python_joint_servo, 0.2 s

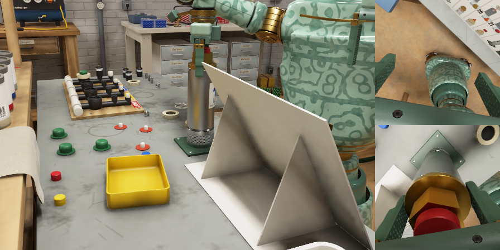R joints 131 45 -105 101 -106 111 -102, 508 -223 225, 0 0 -100, -86 -50 0, 76. L joints 133 39 -97 88 160 -129 96, 527 219 305, 0 0 -100, 0 -100 0, 110. Torso joints 233. Base. Camera 1263 372 430, -71 -61 -36, -65 76 1
right.servo_j([2.281, 0.777, -1.830, 1.769, -1.852, 1.944, -1.780])
right.gripper.move(0.076)
left.servo_j([2.320, 0.680, -1.694, 1.530, 2.787, -2.256, 1.683])
left.gripper.move(0.110)
torso.move(0.233)
base.move(0.000, 0.000, 0.000)

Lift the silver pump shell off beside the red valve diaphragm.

right.servo_j([2.323, 0.764, -1.856, 1.755, -1.819, 1.946, -2.249])
right.gripper.move(0.065)
left.servo_j([2.320, 0.686, -1.693, 1.539, 2.785, -2.253, 1.685])
